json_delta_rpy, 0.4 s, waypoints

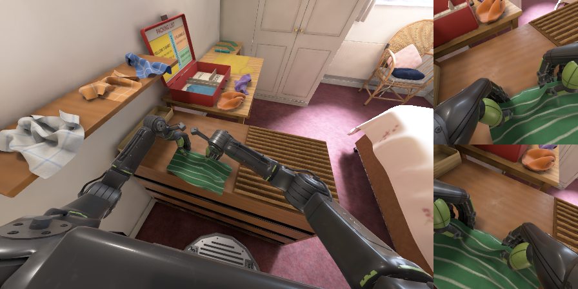R 475 145 733, -25 34 -91, 95 -10 -30, 0, tips 16 43 121, 21 56 124, 4 57 124, -13 63 121, -27 57 109. L 491 254 736, -31 -28 -91, -95 10 29, 10, tips 15 -35 124, 21 -59 125, 4 -60 125, -12 -62 121, -28 -57 109. Base. Head 12 50. Camera 98 18 1313, 63 13 -77, 21 -98 0

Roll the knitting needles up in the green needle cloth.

{"right": {"position": {"x": -0.6, "y": -0.2, "z": 3.1}, "rotation": {"roll": 0.8, "pitch": 4.6, "yaw": 0.0}, "thumb": {"thumb_x": 0.8, "thumb_y": 7.9, "thumb_z": -3.0}, "index": {"index_x": -0.8, "index_y": -5.6, "index_z": -1.6}, "middle": {"middle_x": 0.0, "middle_y": -2.8, "middle_z": -1.3}, "ring": {"ring_x": 0.0, "ring_y": -0.1, "ring_z": 0.0}, "little": {"little_x": 0.0, "little_y": -1.3, "little_z": 0.0}}, "left": {"position": {"x": -1.4, "y": 0.3, "z": 4.1}, "rotation": {"roll": 0.7, "pitch": 5.2, "yaw": 0.0}, "grip": 0.00, "thumb": {"thumb_x": 0.1, "thumb_y": -6.6, "thumb_z": -1.9}, "index": {"index_x": -0.2, "index_y": 3.2, "index_z": -1.1}, "middle": {"middle_x": 0.0, "middle_y": 3.0, "middle_z": -1.0}, "ring": {"ring_x": 0.0, "ring_y": 0.7, "ring_z": -0.2}, "little": {"little_x": 0.7, "little_y": 0.2, "little_z": -0.1}}, "base": {"forward": -0.1, "left": 0.0, "turn_left": 0.0}, "head": {"pan": -0.1, "tilt": 0.0}}
